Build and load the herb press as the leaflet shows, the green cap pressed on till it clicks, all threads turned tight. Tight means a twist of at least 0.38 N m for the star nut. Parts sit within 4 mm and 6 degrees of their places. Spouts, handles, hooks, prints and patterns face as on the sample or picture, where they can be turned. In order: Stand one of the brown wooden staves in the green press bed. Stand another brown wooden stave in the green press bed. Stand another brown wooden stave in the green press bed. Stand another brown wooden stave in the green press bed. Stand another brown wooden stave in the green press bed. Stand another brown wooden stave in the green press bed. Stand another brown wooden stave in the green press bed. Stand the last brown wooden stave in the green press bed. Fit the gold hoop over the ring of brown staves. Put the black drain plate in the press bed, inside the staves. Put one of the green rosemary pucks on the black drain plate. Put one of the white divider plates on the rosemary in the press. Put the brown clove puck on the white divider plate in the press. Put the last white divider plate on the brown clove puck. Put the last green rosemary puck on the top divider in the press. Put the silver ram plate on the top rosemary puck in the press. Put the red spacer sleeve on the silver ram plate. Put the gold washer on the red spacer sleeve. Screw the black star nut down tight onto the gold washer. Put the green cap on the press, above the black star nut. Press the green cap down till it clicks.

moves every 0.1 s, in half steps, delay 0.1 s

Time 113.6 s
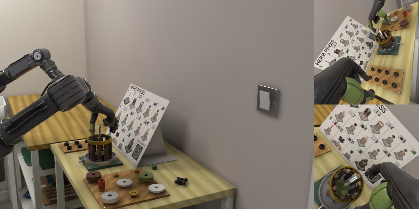C514 R450615611501600499577500564078t515500625i524593626m506593625r490540565l478540558e437555519 L394596675501600500406501533011t515472624i515434626m507457574r490460566l479461560e308584697

R531530429500538502500
R533528430500538502500
R534528428498536500500l501499501
R532530427498536500500
R531530429500536500500e507530463
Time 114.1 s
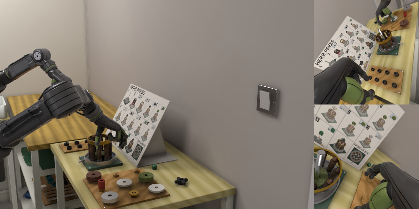C514 R459623592500600499594501534077t515501625i524593626m506593625r490540566l478539559e437558508 L394596675501600500406501533011t515472624i515434626m507457574r490460566l479461560e308584697

R533530430500536500500e509534463
R533530430498536500500e509540463
R531528429498536500500e507542465
R531530429500536500500e503538464
R529528435500534500500e504540468
